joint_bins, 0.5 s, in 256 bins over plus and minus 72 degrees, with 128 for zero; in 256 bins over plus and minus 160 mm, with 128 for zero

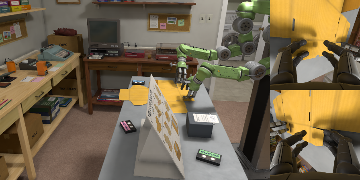R joints 7 -20 81 40 76 -115 127, 524 -98 915, 14 59 -79, 4 -80 -59, 46, tips 18 -30 146, 18 32 147, -18 32 147, -18 -30 146. L joints 7 -23 84 39 70 -108 130, 539 104 917, 23 -56 -80, 9 -80 59, 46, tips 18 31 146, 18 -31 147, -18 -25 145, -18 31 146. Torso joints 717. Base. Camera 960 1432 1522, -6 -91 -40, -100 6 1

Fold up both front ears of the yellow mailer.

121 127 137 127 129 125 139 89 128 128 128 128 126 127 128 126 127 128 128 128 128 128 128 128 128 128 128 93 128 128 128 128 128 128 128 127 127 128 128 128 128 128 128 128
